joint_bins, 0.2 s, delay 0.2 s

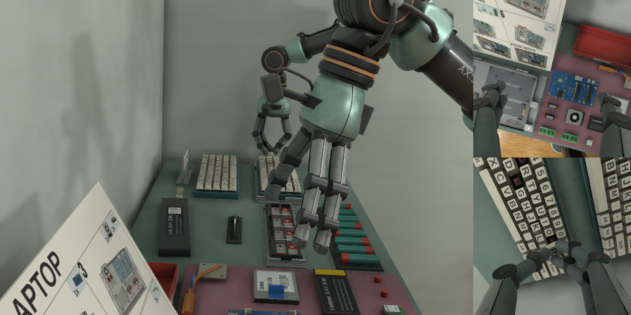R joints -12 61 63 69 -67 3, 312 -670 875, -1 0 -100, 88 -48 -1, 3, tips 0 -11 145, 12 13 147, -12 5 145. L joints 17 0 109 0 -107 90, 541 237 1038, 31 0 -95, 0 -100 0, 126, tips 0 75 145, 12 -74 147, -12 -74 147. Torso joints 853. Base. Camera 731 820 1255, -21 -94 -26, -98 20 5

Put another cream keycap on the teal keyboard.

128 127 128 127 130 127 0 128 128 128 128 128 128 128 128 128 128 128 128 128 128 128 255 128 128 128 128 128 128 128 128 128 128 128 128 128
